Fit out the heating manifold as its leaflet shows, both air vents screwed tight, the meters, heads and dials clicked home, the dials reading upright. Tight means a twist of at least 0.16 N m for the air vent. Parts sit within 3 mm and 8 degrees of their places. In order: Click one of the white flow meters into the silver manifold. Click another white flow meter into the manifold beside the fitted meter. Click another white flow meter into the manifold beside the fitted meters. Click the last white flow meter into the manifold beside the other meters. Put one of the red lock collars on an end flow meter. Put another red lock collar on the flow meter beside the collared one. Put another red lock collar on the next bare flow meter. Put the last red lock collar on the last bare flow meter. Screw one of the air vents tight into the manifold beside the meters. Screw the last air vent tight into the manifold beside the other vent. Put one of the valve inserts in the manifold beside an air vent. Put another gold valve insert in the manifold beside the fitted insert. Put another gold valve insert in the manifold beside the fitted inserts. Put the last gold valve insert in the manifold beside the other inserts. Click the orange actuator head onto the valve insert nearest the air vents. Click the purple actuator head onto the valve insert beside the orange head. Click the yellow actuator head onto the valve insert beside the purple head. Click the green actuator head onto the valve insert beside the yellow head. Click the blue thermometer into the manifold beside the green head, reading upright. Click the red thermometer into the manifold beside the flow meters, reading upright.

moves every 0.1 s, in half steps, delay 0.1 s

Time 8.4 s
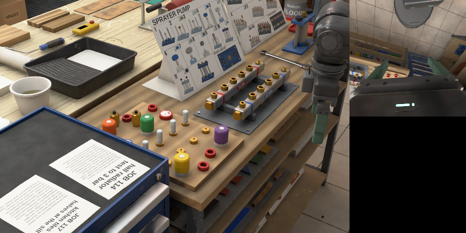C532 R579642471500600500478500402110e656570422

hold
B502498500
B508493500
B516486500
B525479500
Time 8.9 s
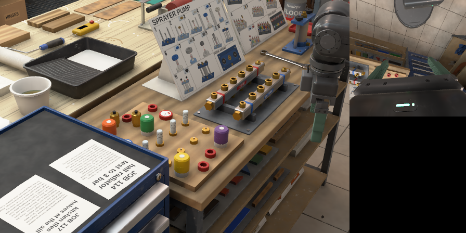C532 R577642473500600500478500402110e655570424

B532472500
B538467500
B543463500
B547459500
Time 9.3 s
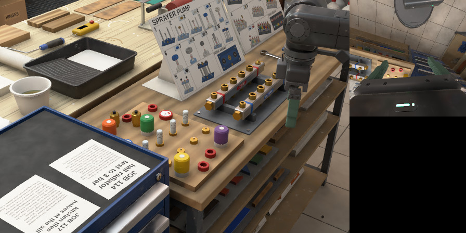C532 R568642486500600500478500402110e645570437

B550457500
R499500502 B551456500
B551456500
B549457501
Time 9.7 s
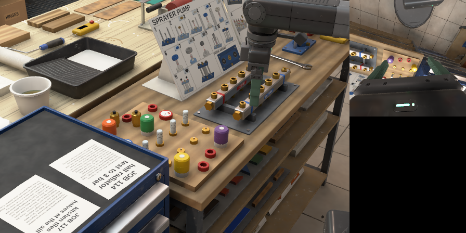C532 R549642512500600500478500402110e628570460

B547459501
B543463500
B537468500
B531473500
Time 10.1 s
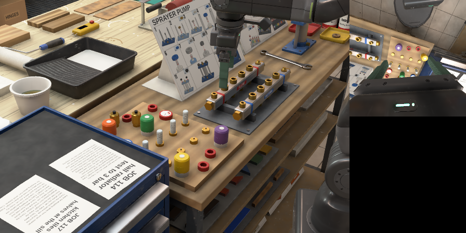C532 R535642531500600500478500402110e612570482

B524479500
B516486500
B507493500
hold
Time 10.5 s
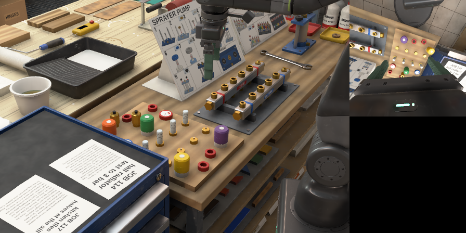C532 R526642543500600500478500402110e604570493

hold
hold
hold
hold
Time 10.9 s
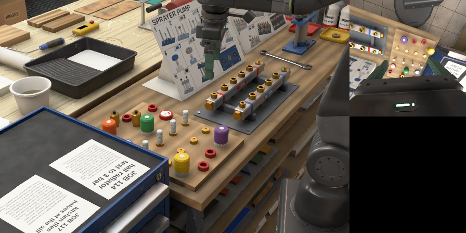C532 R526642542500600500478500402110e604570494

hold
R497510507500484500460
R490524520500466500460
R480542533500454500460
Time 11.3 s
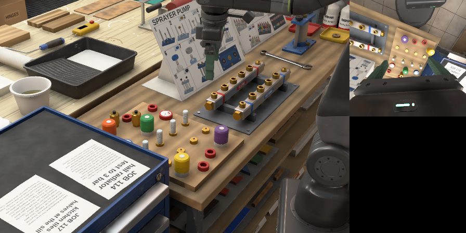C532 R526644544500600500486500401110e603570494

R473556545500446500460
R469566554500440500460
R466570560502438501463
R466572560502436501500
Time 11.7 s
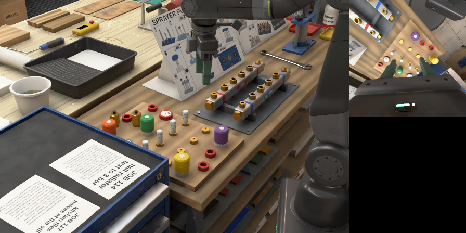C532 R520656554500600499527499404053e592571499

R466574560502436501500
R467576558502438501500
R469576554500444500500
R475570544500454500500
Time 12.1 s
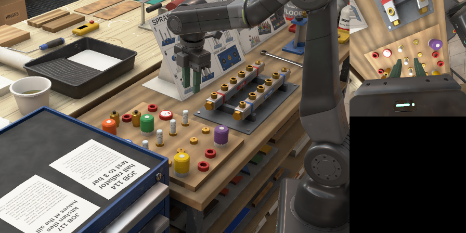C532 R513673567501600500567499426033e576574509

R482562532501464503500
R493546517501480503500
R498532504502494501500
R501518498
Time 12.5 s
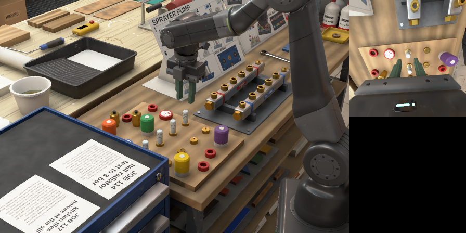C532 R509685573500600499582499442033e566578517

R502510496
hold
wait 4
R503498497
hold
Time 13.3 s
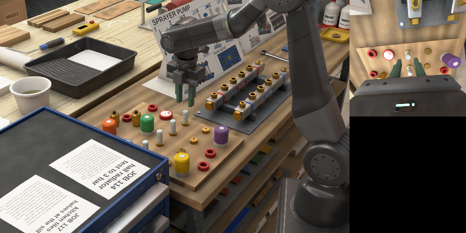C532 R509687573500600500582500442033e565579518

hold
hold
R501504498
R503516499
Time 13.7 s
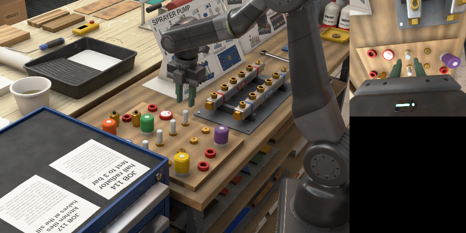C532 R510687573500600500582500442033e565579517

R503532497
R503548497
R503554497
R503550499
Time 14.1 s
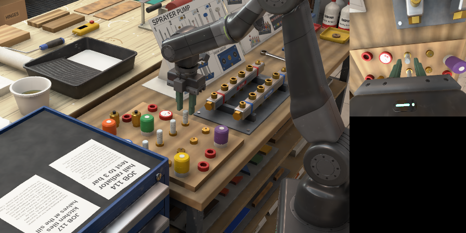C532 R510695572500600500582500442033e562580519

R503538499
R503522497
R502510496500500500476
R501502498
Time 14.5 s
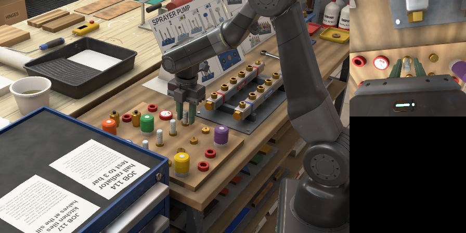C532 R510703572500600500582500442033e558583522

hold
hold
hold
hold
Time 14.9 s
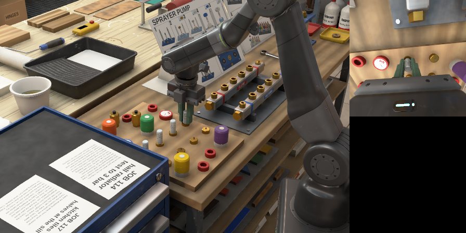C532 R510703572500600500582500442016e558583522

hold
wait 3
R503484499
R503464499
R502438496
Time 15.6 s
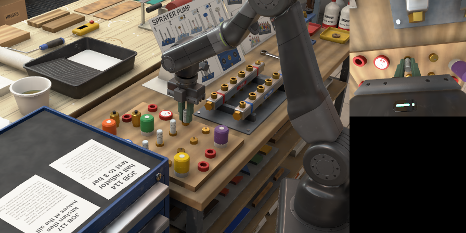C532 R510702572500600500582499442015e558583522

R506422502
R524422525
R543434553
R560454575
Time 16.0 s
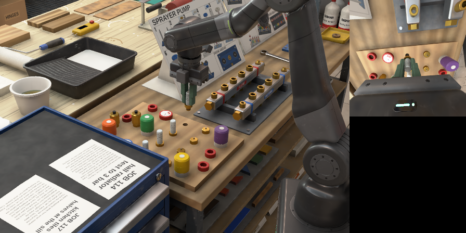C532 R513686576500600500582500442015e566579518

R568472585
R571484588
R571488588
R572488587
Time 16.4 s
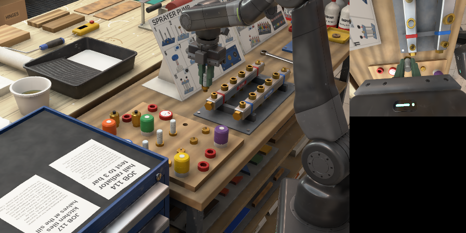C532 R528680594500600499582500442015e571579524

R571488588
R571488588
R570488588
R570488586
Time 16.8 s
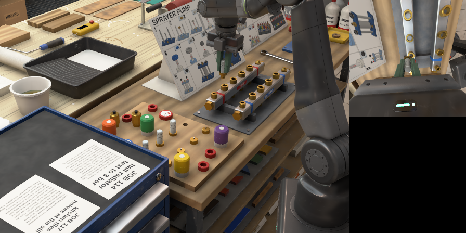C532 R543678614500600499582500442015e574581534

R570488586
R572488587
R570490586
R564498581
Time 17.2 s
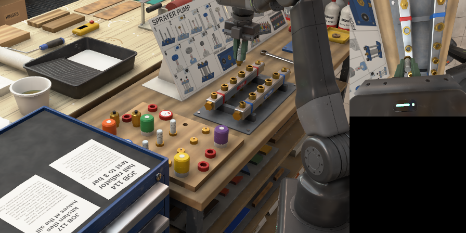C532 R559676633500600499582500442015e577586546

R556510569
R536522543
R516530518
R505524504
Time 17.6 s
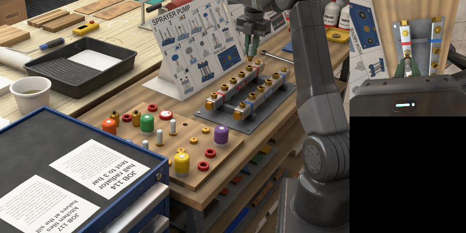C532 R569679645500600499582500442015e580592557

R501514498
hold
hold
hold
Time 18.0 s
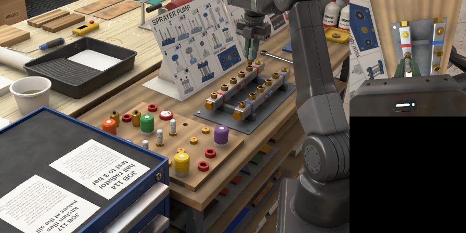C532 R569682646500600500582500442015e580593558

hold
R501504498
R499510497
R500514496
R499514497
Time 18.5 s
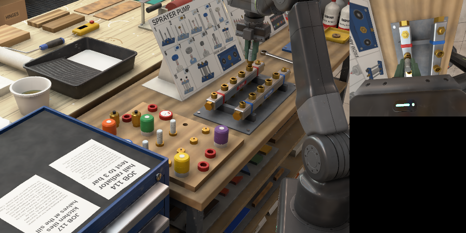C532 R569683646500600500582500442015e580594559

R501516498
R501520498
R501518498
R501516498
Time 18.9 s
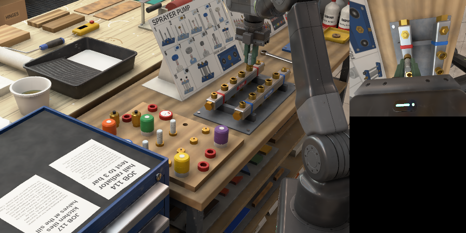C532 R569687646500600500582500442015e579595560

R501518498
hold
hold
R500504496
R500496496
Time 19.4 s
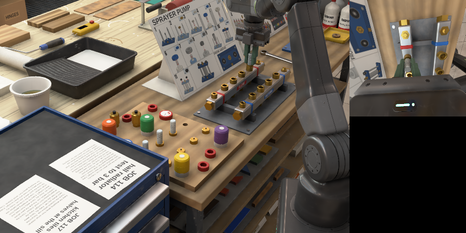C532 R569687646500600500582500442015e579595560

R500494496
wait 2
R500496496500500500514
R500498496
hold
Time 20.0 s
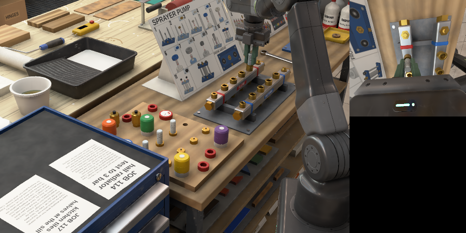C532 R569687646500600500582500442015e579594559

hold
R501500498
hold
hold
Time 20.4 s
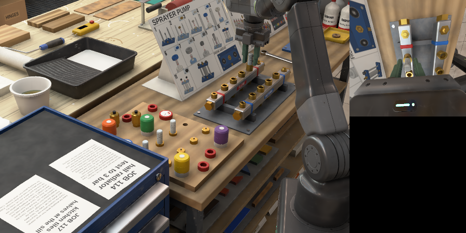C532 R569687645500600500582500442029e579594560

hold
R501494498
R501482498
R501464498500500500503
R500438496
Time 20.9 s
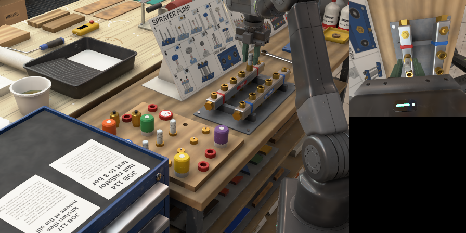C532 R569686646500600500582500442029e579594559

R495420491
R476428464
R455452438
R440478421
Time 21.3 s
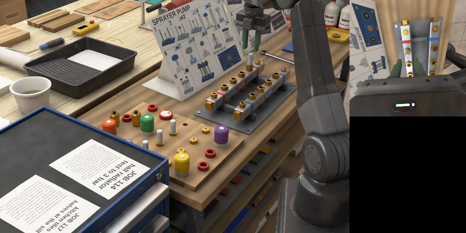C532 R567672643500600500582500442032e580590554

R436498415
R437510413
R436512415
R436512415
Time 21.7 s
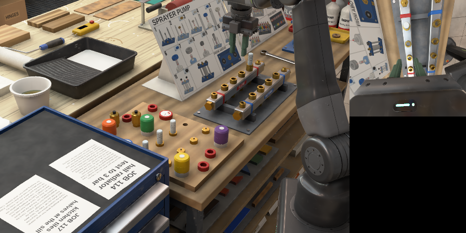C532 R553670625501600500582500442032e577583540

R435512412499500502500
R437512413
R436510415
R436510415
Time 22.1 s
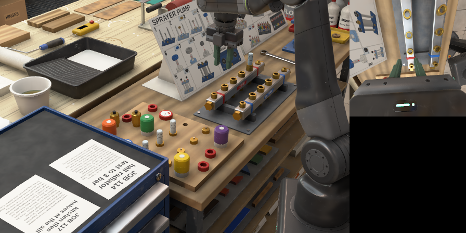C532 R539673607500600500582500442032e575579530

R437512413
R437512413
R437512413
R436512415
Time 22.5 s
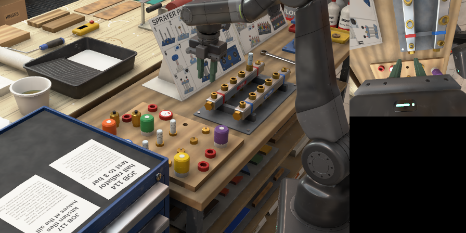C532 R524676589500600500582500442032e573577521

R436510415
R436512415
R438516415
R447524426
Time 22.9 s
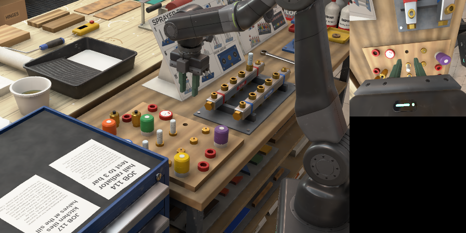C532 R510679571500600500582500442032e569577514

R457532441
R475534466
R491532485
R499522497
